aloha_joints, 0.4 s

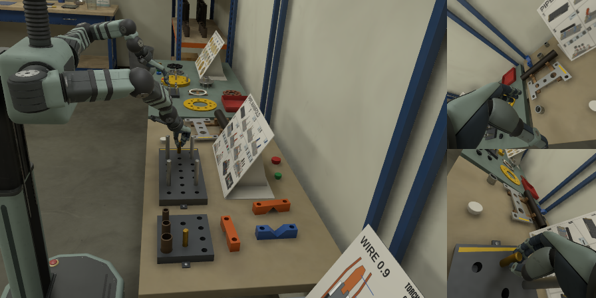R joints 94 -15 49 68 22 8 -42, 505 176 72, -3 5 -100, 72 69 2, 8, tips 12 26 104, 20 51 106, 5 42 104, -8 36 47. L joints 171 89 26 125 84 22 -33, 410 430 252, 0 0 -100, -91 -42 0, 81, tips 13 10 103, 18 -89 104, 3 -89 105, -11 -90 102. Torso joints 818. Base. Camera 400 -1251 808, 18 87 -46, 98 -16 8
[2.980, 1.559, 0.453, 2.187, 1.463, 0.377, -0.577, 1.00, 0.013, 0.010, 0.103, 0.018, -0.089, 0.104, 0.003, -0.089, 0.105, -0.011, -0.090, 0.102, 1.643, -0.262, 0.852, 1.194, 0.392, 0.134, -0.730, 0.10, 0.012, 0.026, 0.104, 0.020, 0.051, 0.106, 0.005, 0.042, 0.104, -0.008, 0.036, 0.047, 0.818, 0.000, 0.000, 0.000]

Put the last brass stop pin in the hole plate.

[2.981, 1.560, 0.454, 2.188, 1.464, 0.377, -0.577, 1.00, 0.013, 0.010, 0.103, 0.018, -0.089, 0.104, 0.003, -0.089, 0.105, -0.011, -0.090, 0.102, 1.642, -0.262, 0.851, 1.194, 0.391, 0.134, -0.730, 0.30, 0.012, 0.019, 0.104, 0.019, 0.058, 0.105, 0.005, 0.057, 0.105, -0.008, 0.035, 0.051, 0.818, 0.000, 0.000, 0.000]
